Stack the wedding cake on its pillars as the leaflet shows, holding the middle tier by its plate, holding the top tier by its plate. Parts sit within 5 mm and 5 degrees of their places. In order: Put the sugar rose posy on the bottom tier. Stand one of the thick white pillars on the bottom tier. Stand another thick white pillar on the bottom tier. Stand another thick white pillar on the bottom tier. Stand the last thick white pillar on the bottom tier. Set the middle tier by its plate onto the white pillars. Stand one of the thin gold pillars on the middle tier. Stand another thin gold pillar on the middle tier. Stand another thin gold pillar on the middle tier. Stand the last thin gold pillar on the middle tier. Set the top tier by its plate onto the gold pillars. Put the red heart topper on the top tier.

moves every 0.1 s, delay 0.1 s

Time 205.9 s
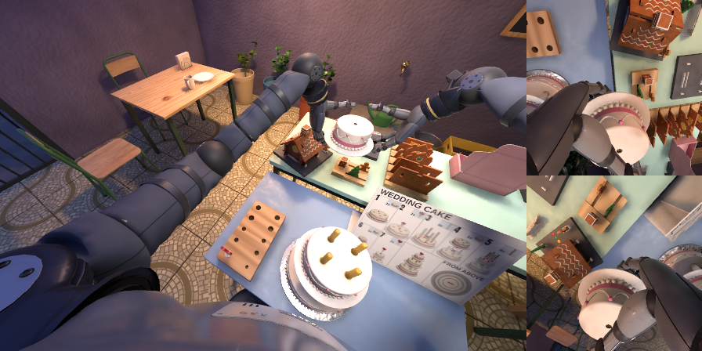C552 R583587373420536548534593487096t515480619i521615620m504614621r488615617l472612597e623541273 L560587379593537508537407496096t515520619i521385620m504386621r487386617l472388597e468579329 E513552

B492500500
Ri500495501 Li499504501 B482500500
B471500499
Rr500498500 Li499504502 B461500499
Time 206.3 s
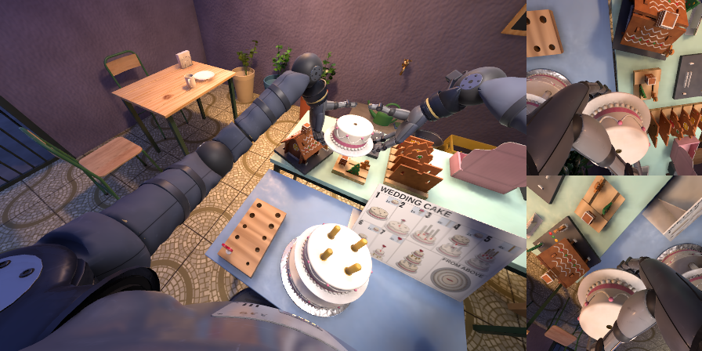C552 R583588373420536548534593486096t515480619i521613620m504614621r488615617l472612597e623540272 L560588378593537507537407497096t515520619i521386619m504386621r487385617l472388597e468579328 E513552

Ri499497501 B452500499
B444500499
B438500499
B435500500
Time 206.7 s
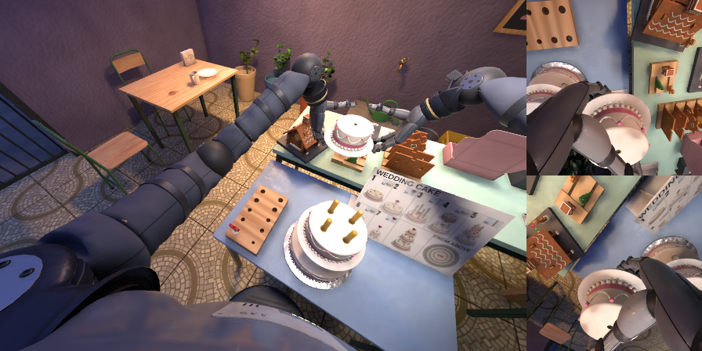C552 R583587373420536548534593487096t515480619i521613619m504614621r488614617l472612597e624541276 L560587379593537508537407496096t515520619i521386620m504386621r487385617l472388597e469579332 E513552

B433500500
Ri499497502r500499501 B432500500
Li500504501 B433500500
Ri500497502 Lr501502501 B436500500
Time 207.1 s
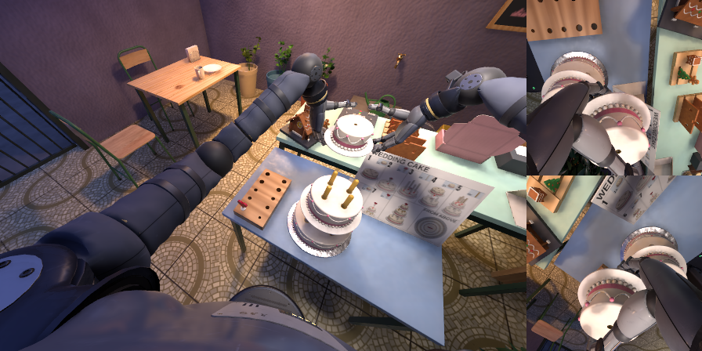C552 R583587373420536548534593487096t515480619i521614619m504614621r487615617l472612597e624541276 L560587379593537508537407496096t515520619i521386620m504386621r487385617l472388597e469579332 E513552

B442500500
B449500500
Rr500497502 B457500500
Li499502501 B466500500
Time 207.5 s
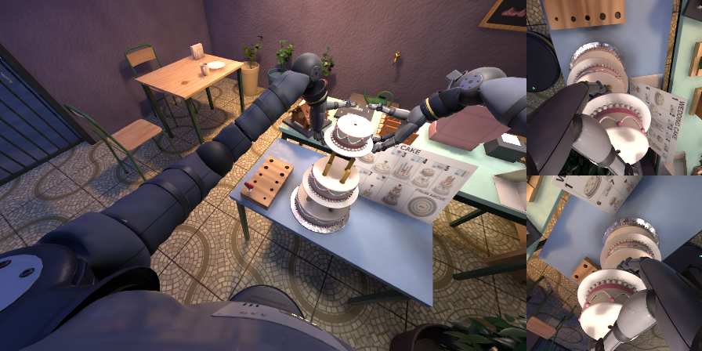C552 R583586373420536549534593487096t515480619i521614620m504614621r487616617l472612597e623541274 L560586379593537508537407496096t515520619i521387619m504386621r488385617l472388597e468579330 E513552

Ri499496501 B476500500
R500500502500500500500 B487500500
Rr500497501
R500501503
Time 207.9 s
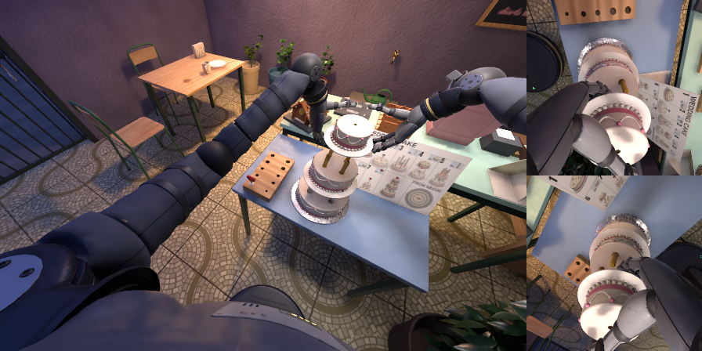C552 R584586373420536549534593487096t515480619i521613620m504614621r487615617l472612597e623541274 L560586379593537508537407496096t515520619i521386619m504386621r488385617l472388597e468579330 E513552

Li500503502
Ri500498501
Lr500503500
Rr501498500
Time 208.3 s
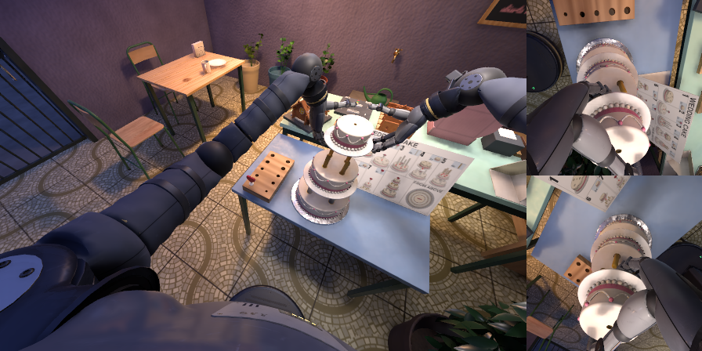C552 R583587373420536548534593487096t515480619i521614620m504614621r487614618l472612597e623541272 L560587379593537508537407496096t515520619i522386620m504386621r488385617l472388597e468579328 E513552

Li499504501
hold
hold
Lr500501501
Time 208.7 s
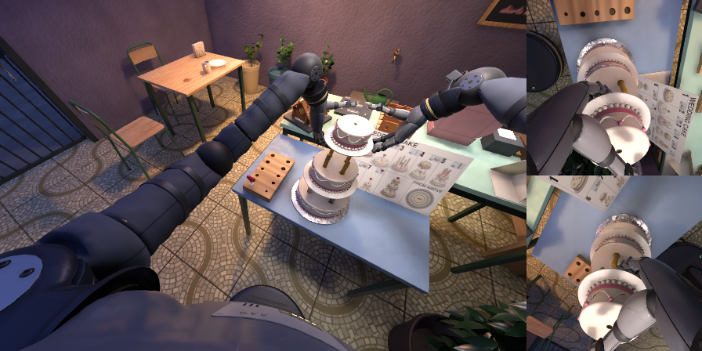C552 R583587373420536549534593487096t515480619i521614619m504614621r488614617l472612597e623541273 L560587379593537508537407496096t515520619i521386620m504386621r488386617l472388597e468579328 E513552

R499499498 L499499498
R499501500500498500500 L498500497500498500500
R499503502500495500500 L498503497500495500500r500501501e494502501
R499506505500493500500r500499501 L498506498500493500500e491502502
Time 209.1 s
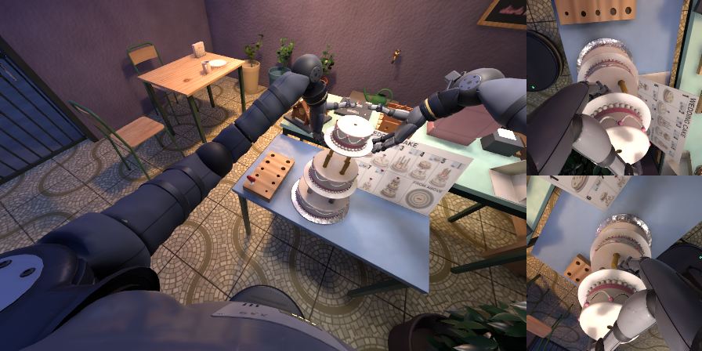C552 R583588374419536547534593488096t515480619i521614620m504614621r488614617l472612597e623541273 L559587378593536510537407497096t515520619i521386620m504386621r487386617l472388597e468580329 E513552

R499509505499493500500 L498509497500493500500r500501501e492505501
R499511504499494500500 L498510497499494500500
R498510502500495500500 L499510497499495500500
R499510500 L499510498
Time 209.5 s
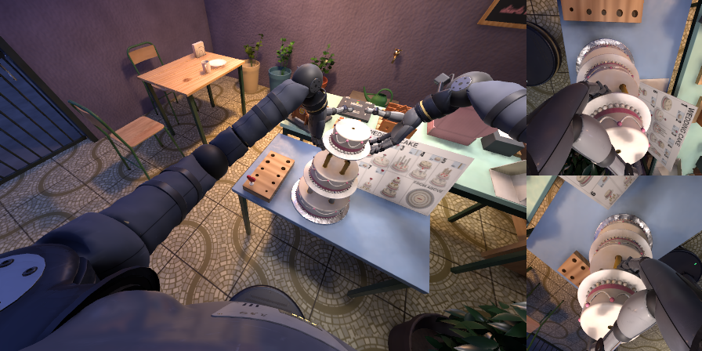C552 R583592375415536538535593490096t515480619i521614620m504614621r488616617l472612597e620544277 L559591378591537518537407501096t515520619i521387620m504386621r487385617l472388597e465582329 E513552

R499508499500499500500 L500509498
R499504499r500497501 L500505499
hold
hold
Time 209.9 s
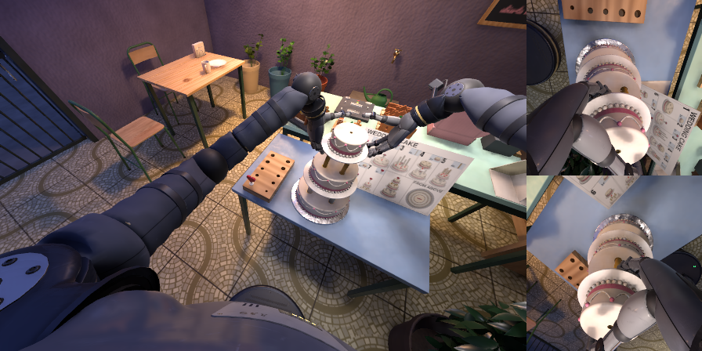C552 R583595375414536537535593491096t515480619i521614620m504614621r488615617l472612597e619546279 L559595378591537520537407502096t515520619i521387620m504386621r487385617l472388597e464584328 E513552

Li499502501r500502500
R499499499
R499500499499500500500 L500500499499500500500
R499501500498501500500 L499501500498500500500i499503502
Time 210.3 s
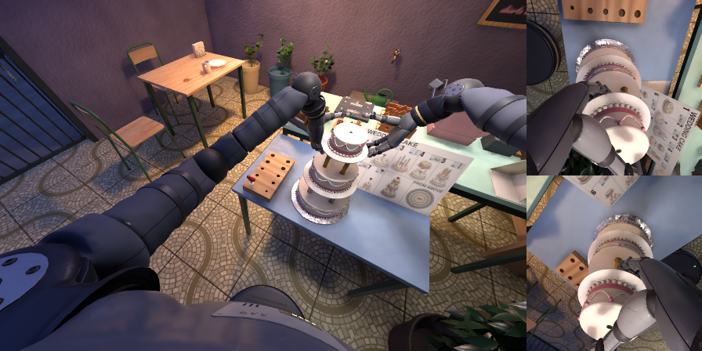C552 R583595375414536537535593491096t515480619i521614620m504614621r487615617l472612597e619546279 L559595378591537520537407502096t515520619i521386619m504386621r487385617l472388597e464584328 E513552

R499502500498501500500 L499502500498500500500
R499503500498500500500 L499503500i500504502r501502501
R499504499 L500504499499500500500i500503501
R499505499 L500505499
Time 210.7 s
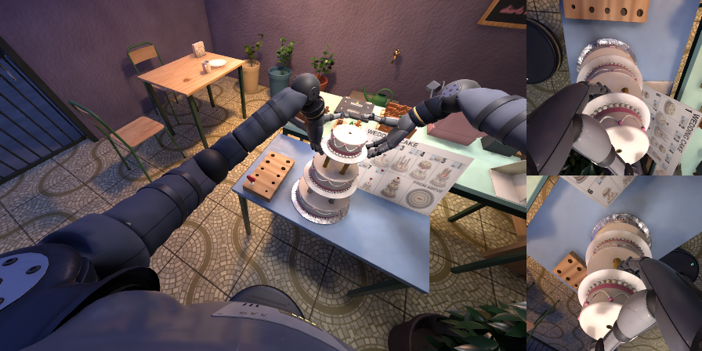C552 R583597376414537536535593488096t515480619i521614620m504614621r487615617l472612597e619547280 L559597378591537519537407504096t515520619i521385620m504386621r487385617l472388597e464585328 E513552

R499507499 L500507499i499504501
R499508499 L500508499
R499509499 L500509499
R499508499 L499509499
